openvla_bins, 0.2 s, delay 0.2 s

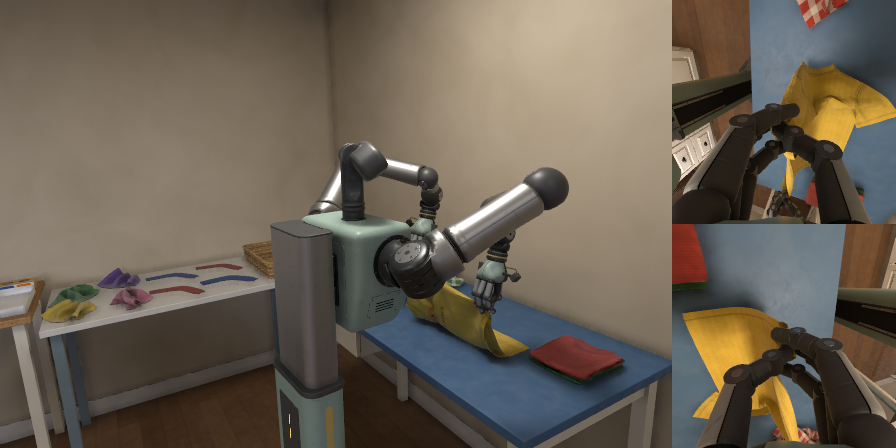R 457 255 1339, -17 98 7, -86 -12 -50, 0, tips 0 2 140, 23 -5 141, 0 16 149, -23 -4 142. L 298 124 1582, -18 98 7, 85 12 51, 0, tips 0 -4 140, 23 7 141, 0 -17 150, -23 7 141. Base. Camera 1559, -5 -98 -21

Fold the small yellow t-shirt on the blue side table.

117 141 125 125 127 130 1 128 128 128 128 128 128 128 128 128 128 128 128 117 141 124 126 128 130 0 128 128 128 128 128 128 128 128 128 128 128 128 128 128 128
